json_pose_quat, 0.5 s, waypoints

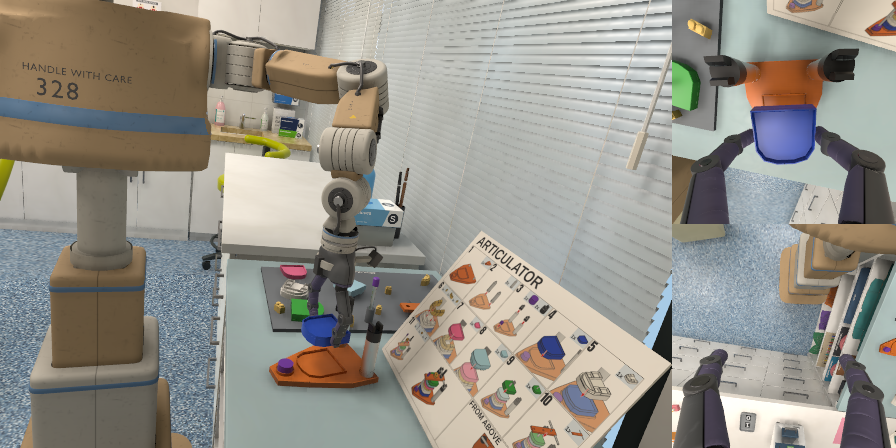R 286 -197 424, 0 0 -100, 0 100 0, 126, tips 0 -74 146, 0 74 147. L 424 387 90, -1 0 -100, 99 16 -1, 62, tips 0 40 146, 0 -38 147. Base. Camera 1106 102 509, -88 36 -30, 33 93 15
{"right": {"position": [0.286, -0.197, 0.424], "rotation": [0.001, 0.000, -1.000, 0.000], "gripper": 0.126, "thumb": [0.000, -0.074, 0.146], "index": [0.000, 0.074, 0.147]}, "left": {"position": [0.424, 0.387, 0.090], "rotation": [0.005, -0.646, -0.763, 0.005], "gripper": 0.062, "thumb": [0.000, 0.040, 0.146], "index": [0.000, -0.038, 0.147]}, "base": [0.000, 0.000, 0.000]}

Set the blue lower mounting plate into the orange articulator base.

{"right": {"position": [0.285, -0.197, 0.424], "rotation": [0.001, 0.000, -1.000, -0.001]}, "left": {"position": [0.424, 0.388, 0.044], "rotation": [0.001, -0.646, -0.763, 0.002], "gripper": 0.046, "thumb": [0.000, 0.025, 0.144], "index": [0.000, -0.017, 0.142]}, "base": [0.000, 0.000, -0.001]}
